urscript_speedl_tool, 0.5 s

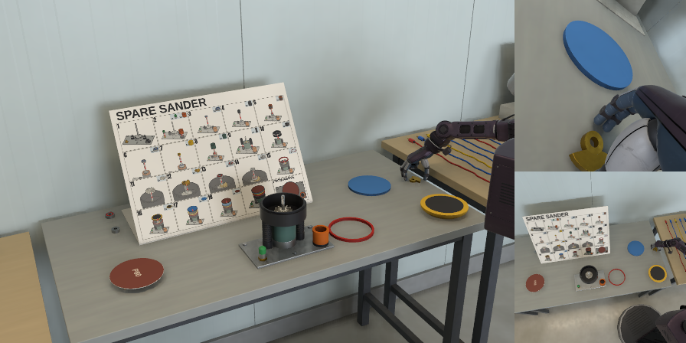R 536 935 1949, 1 100 0, -99 1 14, 55, tips 13 6 105, 20 72 105, 6 73 105, -8 34 55, -18 33 50. Base. Camera 952, -1 42 91, 100 4 0

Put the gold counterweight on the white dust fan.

speedl(in_tool([0.001, -0.001, 0.005, 0.00, 0.00, 0.00]), a=5)
rq_move(110)
set_thumb([0.000, 0.009, 0.000])
set_index([0.000, -0.010, 0.000])
set_middle([0.000, -0.011, -0.001])
set_ring([0.000, 0.000, 0.000])
set_little([0.000, 0.000, 0.000])
set_base([0.000, 0.000, 0.000])
